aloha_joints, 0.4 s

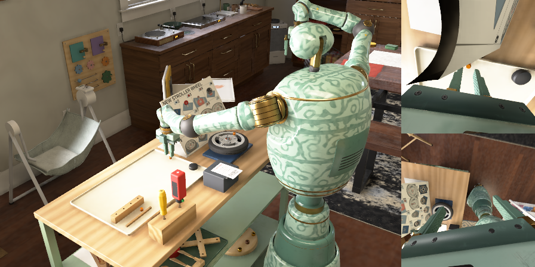R joints 141 54 -108 100 -110 133 -135, 408 -300 449, 0 0 -100, -74 -67 0, 110. L joints 68 33 -70 49 98 -95 -30, 581 352 39, 0 0 -100, -95 -32 0, 25. Torso joints 387. Base. Camera -917 1149 1050, 74 -48 -47, -56 -83 -3
[1.189, 0.580, -1.218, 0.851, 1.719, -1.656, -0.515, 0.23, 2.460, 0.950, -1.881, 1.754, -1.912, 2.323, -2.359, 1.00, 0.387, 0.000, 0.000, 0.000]

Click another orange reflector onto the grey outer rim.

[1.169, 0.542, -1.216, 0.785, 1.686, -1.606, -0.561, 0.23, 2.460, 0.950, -1.881, 1.754, -1.912, 2.324, -2.359, 1.00, 0.387, 0.000, 0.000, 0.000]
